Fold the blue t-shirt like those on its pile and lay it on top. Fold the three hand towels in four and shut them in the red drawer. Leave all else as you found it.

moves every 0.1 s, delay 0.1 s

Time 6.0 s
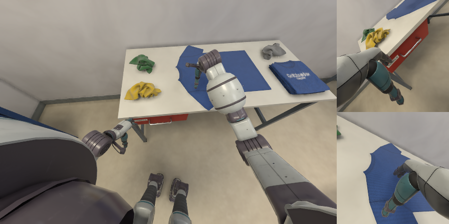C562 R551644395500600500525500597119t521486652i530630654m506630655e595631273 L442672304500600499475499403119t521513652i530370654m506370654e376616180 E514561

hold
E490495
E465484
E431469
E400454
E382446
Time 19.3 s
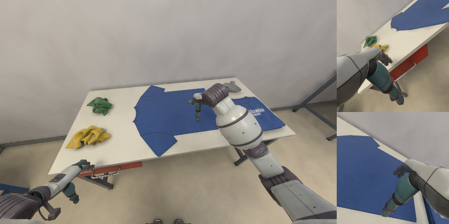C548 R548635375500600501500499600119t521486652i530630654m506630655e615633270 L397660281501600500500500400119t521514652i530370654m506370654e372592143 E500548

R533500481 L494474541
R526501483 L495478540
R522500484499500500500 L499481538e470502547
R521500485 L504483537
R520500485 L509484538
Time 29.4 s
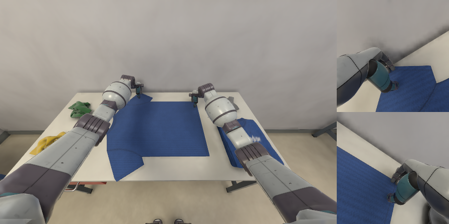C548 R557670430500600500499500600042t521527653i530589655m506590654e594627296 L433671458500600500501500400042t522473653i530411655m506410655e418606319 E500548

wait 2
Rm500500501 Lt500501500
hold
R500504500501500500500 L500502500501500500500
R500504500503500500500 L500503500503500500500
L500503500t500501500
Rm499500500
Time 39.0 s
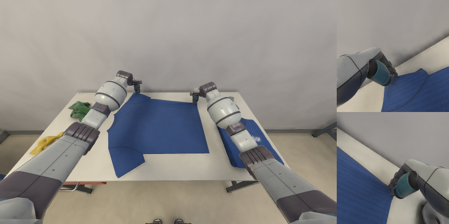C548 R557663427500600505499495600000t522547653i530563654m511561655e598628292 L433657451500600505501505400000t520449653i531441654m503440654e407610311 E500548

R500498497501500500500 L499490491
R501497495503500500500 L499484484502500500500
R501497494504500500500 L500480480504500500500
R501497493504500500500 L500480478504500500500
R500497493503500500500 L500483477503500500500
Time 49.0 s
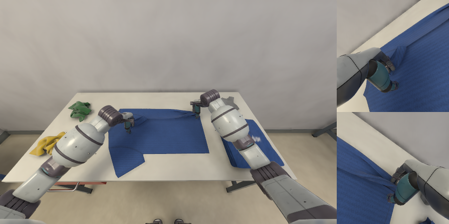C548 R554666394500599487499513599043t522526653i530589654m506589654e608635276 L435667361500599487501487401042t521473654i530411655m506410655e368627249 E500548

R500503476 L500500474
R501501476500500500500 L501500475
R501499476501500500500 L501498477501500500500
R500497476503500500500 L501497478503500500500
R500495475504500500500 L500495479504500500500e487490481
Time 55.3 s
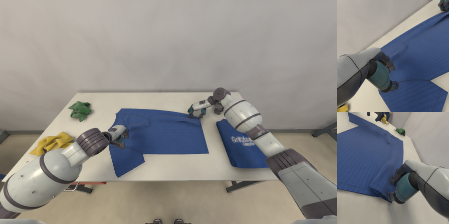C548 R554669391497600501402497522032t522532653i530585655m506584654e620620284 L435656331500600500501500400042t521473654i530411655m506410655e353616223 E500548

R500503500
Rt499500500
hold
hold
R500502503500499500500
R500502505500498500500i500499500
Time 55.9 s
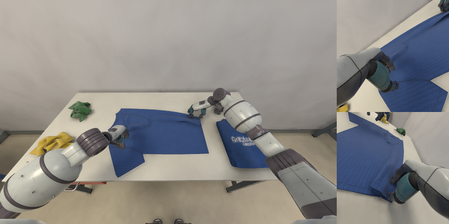C548 R554670391497600501402497521032t521532653i530585655m506584654e620620285 L435656331500600500501500400042t521473654i530411655m506410655e353616224 E500548

R500502508500498500500
R500502510500497500500
R501502511500497500500t499499501
R501502512500497500500
R501502512500497500500i500501500
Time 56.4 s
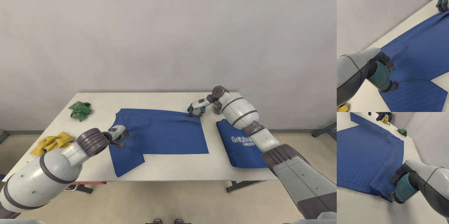C548 R554670396498600500401498517031t521532653i530584655m506584654e617619289 L435656331500600500501500400042t521473654i530411655m506410655e353616224 E500548

R501502512500496500500
R501502512500496500500t499499500
R500503511500497501500
R500502509500498501500
R501502507500498500500t499499499
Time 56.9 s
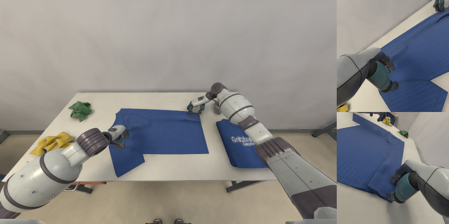C548 R554670402497600500401497511032t521532654i530584655m506584654e612616296 L435656331500600500501500400042t521473654i530411655m506410655e353616224 E500548

hold
hold
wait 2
R500502503
R500502507500499500500
R500502511500497500500t499500501
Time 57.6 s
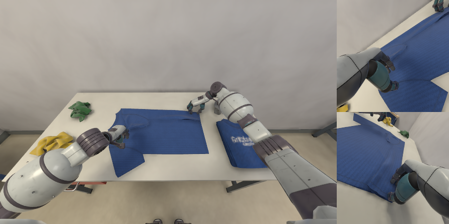C548 R554670403497600500400497510032t521531653i530585655m506584654e610615298 L435656331500600500501500400042t521473654i530411655m506410655e353616224 E500548

R500502513500497500500
R501502514500497500500
R501502514501497500500i500499500
R500502514501497500500
R500503513500497500500
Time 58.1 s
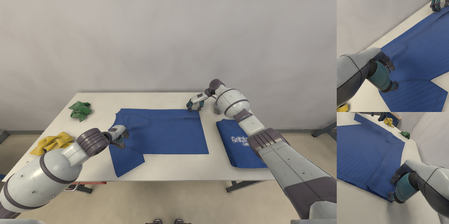C548 R554670410497600500400497504032t521532653i530584655m506584654e604612305 L435656331500600500501500400042t521473654i530411655m506410655e353616224 E500548

R500503511
R500502508500499500500
R501502504500499500500
Rt499498500i500501500
hold
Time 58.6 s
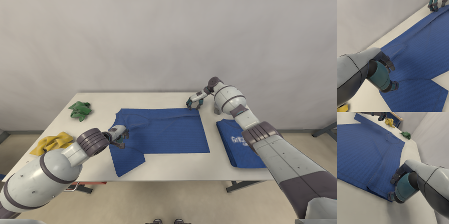C548 R554670415498600499400498501031t521532653i530584655m506584654e600609310 L435656331500600500501500400042t521473654i530411655m506410655e353616224 E500548

hold
R501492500t499500500i500499500
R501482498500502500500t500503499i500498499e513497495
R502476492500508500500t501509499i500494499m500498500
R504477483500513500500t502514497i500492498m500496499
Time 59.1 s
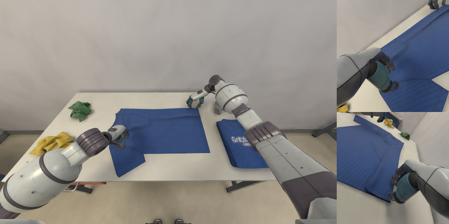C548 R554664414498600500400498504029t521533653i530583654m506584654e602608309 L435656331500600500501500400042t521473654i530411655m506410655e353616223 E500548

R504481472500516501500t501513497i500492498m500495499
R504487466500518501500t499494501i500504501m500500501
R503494465500518501500m500502501
R502498468500518501500i500506502
R502500470500518501500
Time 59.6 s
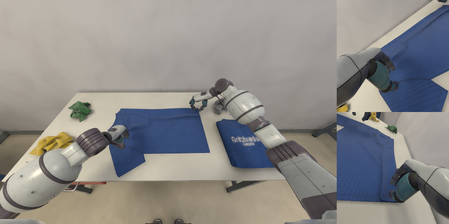C548 R556657398498600501406498534025t521536653i530582654m506582655e620614291 L435656331500600500501500400042t521473654i530411655m506410655e353616223 E500548

R503501471500518501500
R503501471500517500500
R502501471499517500500
R502501472500518501500
R502502472500518500500
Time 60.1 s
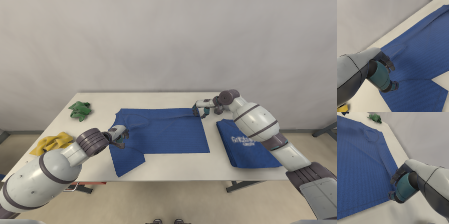C548 R557657383498600501423498564028t521534653i530583655m506582655e632619271 L435656331500600500501500400042t521473654i530411655m506410655e353616223 E500548

R502502472500517500500
R502501472500517500500
R501502472500518500500
R501502473500518500500
R501502473499517500500
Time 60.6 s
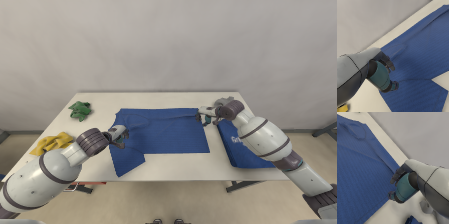C548 R558657367498600503449497586028t521534653i530583655m506582655e638622254 L435656331500600500501500400042t521473654i530411655m506410655e353616223 E500548

R501502473499517499500
R500503474500518499500
R500504474500518499500
R500504474499518499500
R500503476499517499500
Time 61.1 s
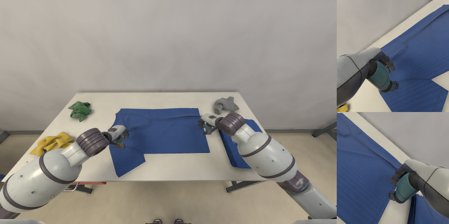C548 R559659353499600503480497598028t521534653i530583655m506582655e636628239 L435656331500600500501500400042t521473654i530411655m506410655e353616223 E500548

R500504481500514499500
R500503486500510499500
R500502493
R500501498499501499500
hold
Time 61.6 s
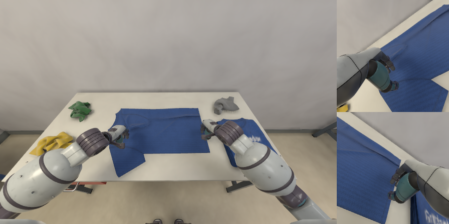C548 R559660345499600503499497600028t521534653i530583655m506582655e632633231 L435656331500600500501500400042t521473654i530411655m506410655e353616224 E500548

hold
R500499500500500500500 L500499500
R500490502501500500500e494499498 L500491502501500500500e507503496
R500479504502500500500e485496495 L500480504502500500500e515503491
R500473503e481492493 L499473503e519500489
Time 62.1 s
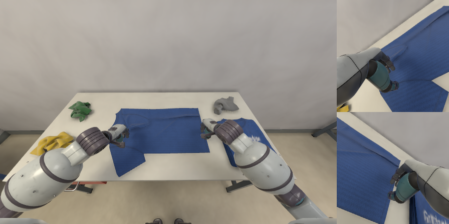C548 R559658347500600504499496600028t521534653i530583655m506582655e631635232 L435655333500600501501501400042t521473654i530411655m506410655e354618224 E500548

R500479499e481491491 L499478500e519499489
R500489497e482494490 L500489497e518502489
R499501496498500500500e484501490 L501500495498500501500e517507490
R500508496e489505494 L500506496e511509493
hold
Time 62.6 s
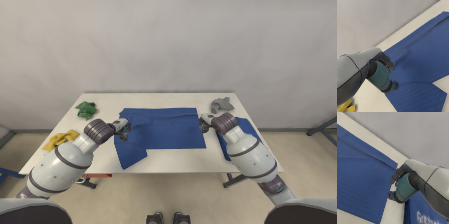C548 R559662358499600503499497600028t521534653i530583655m506582655e621642239 L435658344500600500501500400042t521473654i530411655m506410655e364629230 E500548

L500500501
hold
Lt500497500i500502500m500501500
R500502497 L500502494t500493500i500505500m500504500
R500504493 L500505486i500506500m500505500
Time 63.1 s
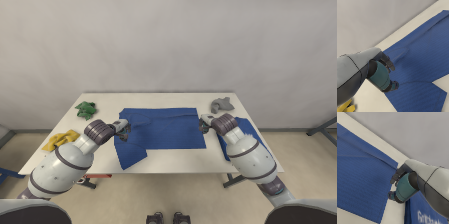C548 R559662357500600503499497600028t521534653i530583655m506582655e620643238 L435658343500600500501500400040t521472654i530412655m506411655e365630229 E500548

R500508487 L500511475m500505500
R500511483 L499515466501500500500t500496499m500501500
R501514481499500499500 L499518461t500500499m500502500
R501514481 L500517461
R500514481 L500518462501500500500
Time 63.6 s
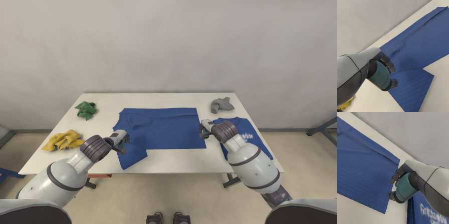C548 R559667350500600502499498600028t521534653i530583655m506582655e621643230 L434665327500600501501501400028t521465653i530417655m506416655e362627213 E500548

R500514482 L500519462
R500512484 L500516467
R500509488 L500512475500500500500
R501505493 L500507486
Le497496496
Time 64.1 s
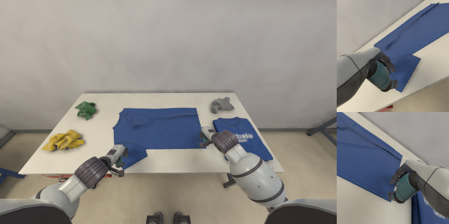C548 R559673341500600502499498600028t521534653i530583655m506582655e622642220 L435673310500600502501502400029t521467653i530417655m506417654e362621193 E500548

R500500501
hold
hold
R500502500 L500501499
R501504500 L500504499
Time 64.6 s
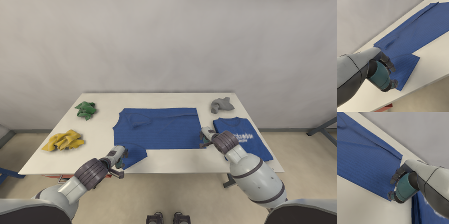C548 R559674341500600502499498600028t521534653i530583655m506582655e623642219 L435674310500600502501502400029t521467653i530417655m506417654e362620192 E500548

R502508501 L500508499
R502511501501500500500 L500511499
R501513501 L500513499
R500512500 L500514499
R500510500 L500511500
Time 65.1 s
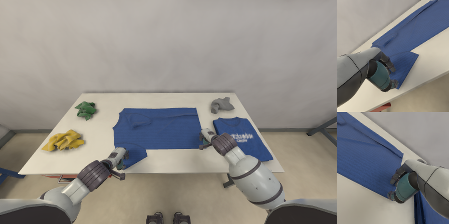C548 R560679342500600503499497600028t521534653i530583655m506582655e622642217 L435679309500600502501502400029t521467653i530417655m506417654e363621190 E500548

R500508500 L500508500
R500505500 L500505500
L500502500
hold
Rt501499500 Lt500500501
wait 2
Rt501499501 L500502500
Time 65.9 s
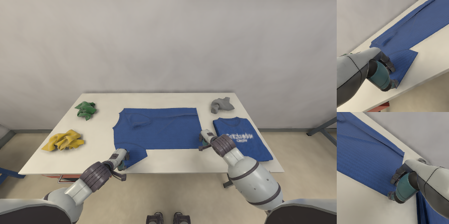C548 R560682341500600503499497600028t521534653i530583655m506582654e621642216 L435682309500600502501502400029t521466653i530417655m506417654e364622189 E500548

hold
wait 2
R500502503t501500500i500499500m500499500 L500502503t501499500i500501500m500501500
R500502505t500504500i500495500m500496500 L500502506t500495500i500505500m500504500
R500502507t500506500i500494500m500495500 L500502507t500494500i500506500m500505500
R500502507i500494500m500495500 L499502507t500494500i500506500m500505500
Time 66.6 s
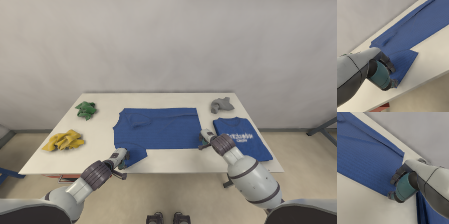C548 R560681343500600503499497600024t521536653i530580655m506580654e621643218 L435682311500600502501502400024t521464654i530420655m506420655e364622191 E500548

R500502507t500505500i500494500m500495500 L499502507t500494500i500506500m500505500
R501502506t501505500i500494500m500495500 L500502507t501495500i500506500m500505500
R501502504t501505500i500494500m500495500 Lt500494500i500506500m500505500
Rt500505500i500494500m500495500 Lt500494500i500506500m500505500
Rt500505500i500494500m500495500 Lt500494500i500506500m500505500
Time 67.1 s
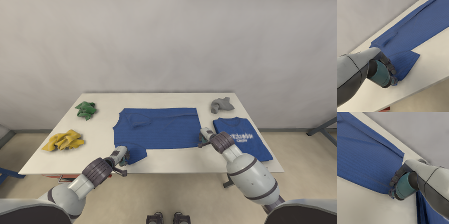C548 R560681345500600503499497600008t521543654i530570655m506572654e620643220 L435682313500600502501502400007t521456654i530429655m506427655e365624193 E500548

Rt500506500i500493500m500495500 Lt500494500i500507500m500505500
Rt500506500i500493499m500495500 Lt500500499i500507499m500505500
Rt500506500m500495500 Li500506499m500505500
Rt500502499m500494500 Lm500505500
Rt500506498m500498499 Lm500505500
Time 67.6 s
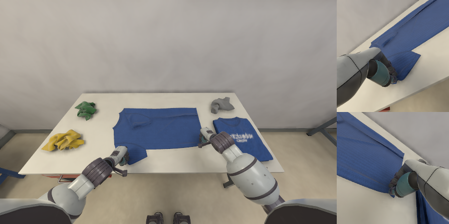C548 R560681345500600503499497600000t521547655i530566656m506566656e620643220 L435682313500600502501502400000t521453653i530437655m506435655e365624193 E500548

Rt502519494i499486495m501494497 Lt502487497i499509497m500503498
Rt504533488i499478491m501491495 L500501500t504474490i499516492m500506495
Rt505542481i498472487m501487493 Lt505464484i498522489m501509494
Li499523489
hold
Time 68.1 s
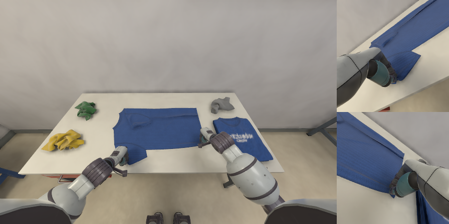C548 R560681345500600503499497600000t520548654i529564655m506564655e620643220 L435683313500600502501502400000t520451653i529441654m506438653e365624193 E500548

Lt506465484
hold
R501501500 L500500501m500510494
R501499500 L500497501
R501497501 L500494501
R501494502 L500489501
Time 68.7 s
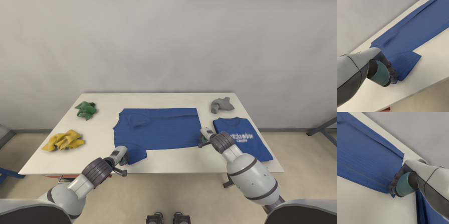C548 R560681345500600503499497600000t519550654i530559654m505564655e620643220 L434682313500600502501502400000t520451653i530442653m507438654e365624193 E500548

R500491502499500500500 L500486502
R500490502 L500485504
R500491503498500500500 L500486505498500500500
R500492504497500500500 L500487506497500500500e492498516
R500493505497500500500 L500487508497500500500
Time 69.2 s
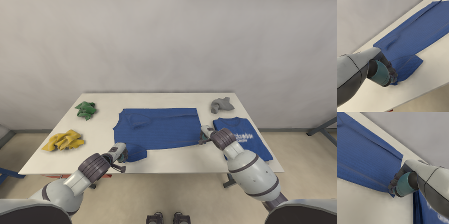C548 R560676347500600501499499600000t519550654i530559654m505565655e621643223 L434674315500600501501501400000t520451653i530442653m506438654e363623196 E500548

R500494505498500500500 L500487509497500500500
R500495505498500500500 L500487509
R500496504498500500500 L500489508498500500500
R500497503498500500500 L500493505
L499497503
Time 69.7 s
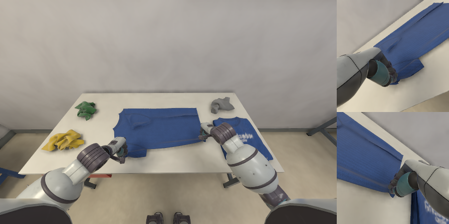C548 R560673349500600497499503600000t519550654i530559654m505565655e621643229 L434668319500600497501497400000t520451653i530442653m506438654e361623205 E500548

R500500501
hold
hold
hold
hold
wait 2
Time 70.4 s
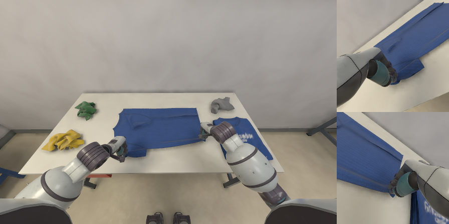C548 R560673349500600496499504600000t519550654i530559654m505565655e621643230 L434668320500600496501496400000t520451653i530442654m506437654e360624207 E500548

hold
hold
hold
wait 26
R500499501 L500495504
R500498503499500500500 L500489509499500500500
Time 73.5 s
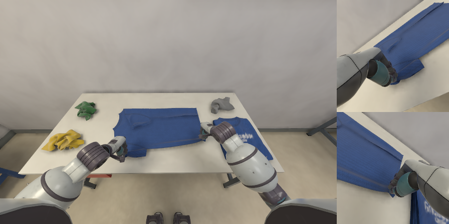C548 R560673349500600496499504600000t519550654i530559654m505565655e621643230 L434667320500600496501496400000t520451653i530442654m506437654e360624207 E500548

R501497505498500500500 L500484514498500500500
R501497507497500500500 L499481518497500500500
R501497507497500500500 L499480520497500500500
R500497507 L499481521497500500500
R500497507498500500500 L500483521497500500500
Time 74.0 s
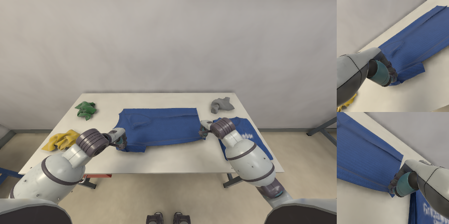C548 R560672352500600492499508600000t519550654i530559654m505565655e620643235 L434658328500600493501493400000t520451653i530442654m506437654e360625218 E500548

R501497507497500500500 L500485522497500500500
R501498507497500500500 L499488523497500500500
R500498507497500500500 L499489524498500500500
R500498507497500500500 L499490526498500500500
R501498507498500500500 L500490526497500500500
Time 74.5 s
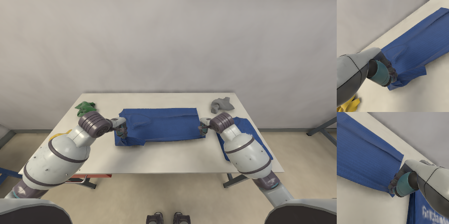C548 R560671355501599487499513599000t519550654i530559654m505565655e619643241 L434651341500599488501488401000t520451653i530442654m506437654e362627235 E500548

R501499507498500500500 L500491527497500500500
R500499508497500500500 L499492528498500500500
R500499508497500500500 L499495528498500500500
R500499508497500500500 L499497528497500500500
R501500508497500500500 L499499527497500500500
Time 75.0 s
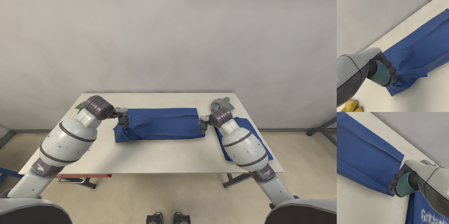C548 R561670359501598482499518598000t519550654i530559654m505565655e617643248 L433647355500598482501482402000t520451653i530442654m506437654e367628252 E500548

R501500508498500500500 L500500527498500500500
R501501508498500500500 L500504527498500500500
R501501508498500500500 L500506527
R500501508497500500500 L500509526498500500500
R500501508 L499510526498500500500
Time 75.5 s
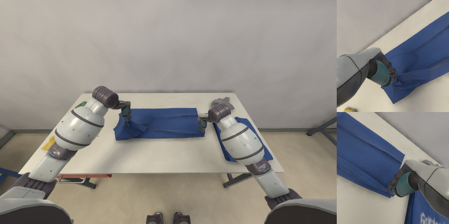C548 R561670364501597478499522597000t519550654i530559654m505565655e616642254 L433649370500597477501477403000t520451653i530442654m506438654e373629265 E500548

R500502509498500501500 L499511527499500500500
R500503508498500501500 L499512526499500500500
R500503508498500500500 L500512525498499500500
R500503508498500500500 L500513524498500500500
R500504508497500500500 L500514523499500500500
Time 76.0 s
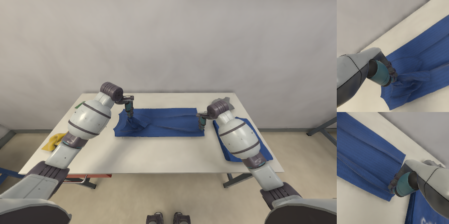C548 R561671368500596473499527596000t518551653i530559654m505565655e614642259 L433655384501596472501472404000t520451653i530442654m507438653e380629276 E500548

R500503508497500500500 L500514523499500500500
R500503508498500500500 L500514522498500500500
R500504507498500500500 L500517521498500500500
R500505507498500500500 L500518521498500500500
R500505508498500500500 L500518521498500500500
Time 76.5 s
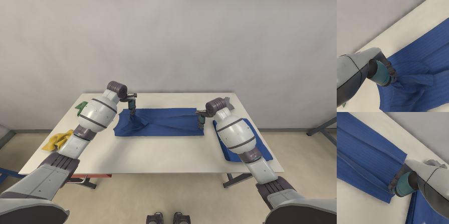C548 R561674372500595468499532595000t518551653i530559654m505565655e611642264 L433663396501595468501468405000t520451653i530442654m507438653e387628285 E500548

R500506508497500500500 L500519520
R500506507 L499521518499500501500
R500505505498500499500 L500517515499500501500
R500504503 L500511511499500500500
R500502502 L500506505
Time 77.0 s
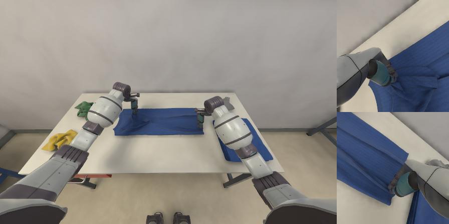C548 R561676375501593464499536593000t518551653i530559654m505565655e609641269 L433673405501593464501464407000t520451653i530442654m507438653e394627293 E500548

L500502501
hold
hold
hold
hold
hold
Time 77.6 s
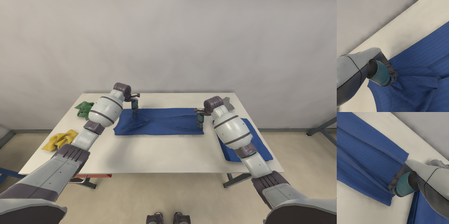C548 R561677376501593464499536593000t518551653i530559654m505565655e608641269 L433674406501593464501464407000t520451653i530442654m507438653e395627294 E500548

hold
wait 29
L500502502
R500501501 L500505504
L500506504
L500506504
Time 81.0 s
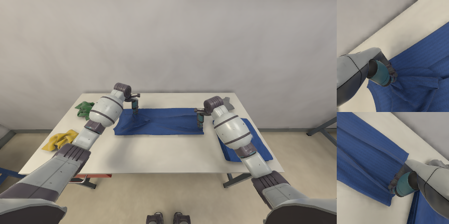C548 R561677376501593464499536593000t518551653i530559654m505565655e608641270 L433675407501593464501464407000t520451653i530442654m506438653e395627294 E500548

hold
hold
hold
hold
Rt507537483 L500500501501500500500i498521489
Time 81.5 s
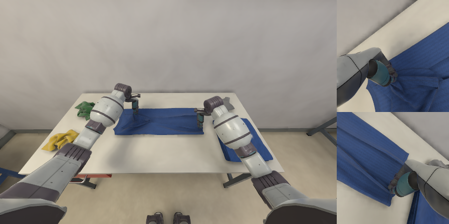C548 R561677376501593464499536593000t518551653i530559654m505565655e608641270 L433676408501593464501464407000t520451653i530442654m506438653e396627295 E500548

R500500501501500500500t506527488i499489495m501493495 Lt505475490i498512494m500504497
Rt504504496i500506499m501506498 L500500500501500500500t503497498i500492501m499491500
R500499500502500500500t503485500i500519502m501514500 L500499500502500500500t502514501i501481501m499482501
Rt503480501i500516500m500516500 Lt502519501i501482501m500483501
R500500500501500501500i499517501 L499499500501500500500t501516501i501485500m500488501
